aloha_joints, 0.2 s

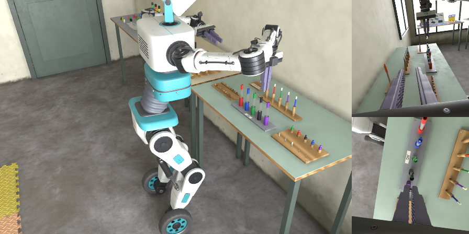R joints 113 61 -104 110 102 -92 129, 420 -296 196, 0 -1 -100, 99 16 0, 6. L joints 68 83 -79 97 -15 63 -94, 448 251 242, 20 -95 -24, -98 -21 0, 26. Torso joints 334. Base. Camera -386 -1405 890, 26 80 -54, 94 -34 -4
[1.189, 1.447, -1.377, 1.687, -0.253, 1.096, -1.649, 0.20, 1.977, 1.067, -1.821, 1.924, 1.784, -1.613, 2.245, 0.05, 0.334, 0.000, 0.000, 0.000]

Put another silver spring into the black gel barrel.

[1.189, 1.447, -1.377, 1.687, -0.253, 1.096, -1.649, 0.20, 1.964, 1.041, -1.813, 1.933, 1.790, -1.596, 2.278, 0.05, 0.334, 0.000, 0.000, 0.000]
